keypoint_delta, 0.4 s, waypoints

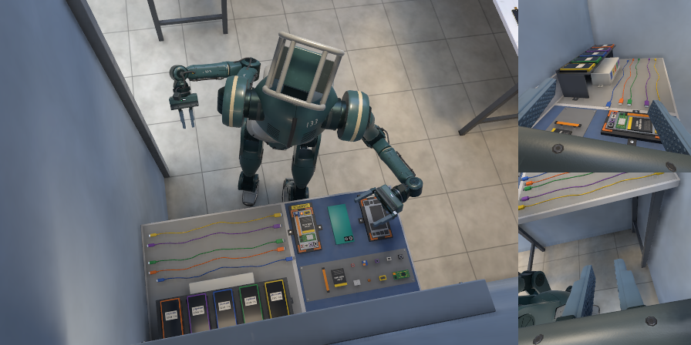R -216 1490 722, 15 63 -76, -98 0 -19, 24. L 472 1432 353, -89 7 -45, -40 35 85, 110. Base. Camera 2515, 5 94 33, 100 -5 0

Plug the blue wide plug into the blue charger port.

R499501501501498500501499499 L499499501501501499501501500 B543544493
